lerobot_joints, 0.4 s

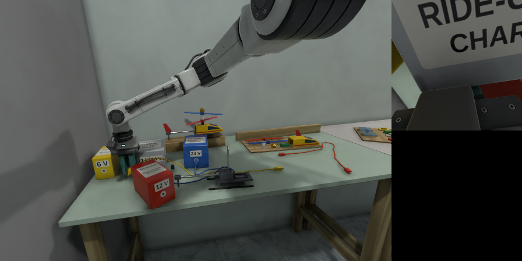R joints 30 80 -111 93 78 -70 100, 875 91 46, 0 0 -100, -54 -84 0, 21. Torso joints 470. Base. Camera 210 299 369, 74 -61 -28, -65 -76 -6
{"j1.pos": 29.9, "j2.pos": 79.8, "j3.pos": -111.2, "j4.pos": 93.0, "j5.pos": 77.9, "j6.pos": -69.8, "j7.pos": 99.8, "grip.pos": 22, "t1.pos": 469.5, "forward.pos": 0.0, "left.pos": 0.0, "turn_left.pos": 0.0}

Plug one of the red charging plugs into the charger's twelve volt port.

{"j1.pos": 30.2, "j2.pos": 80.3, "j3.pos": -110.7, "j4.pos": 93.8, "j5.pos": 78.2, "j6.pos": -70.4, "j7.pos": 100.1, "grip.pos": 27, "t1.pos": 469.6, "forward.pos": -0.1, "left.pos": 0.1, "turn_left.pos": 0.0}
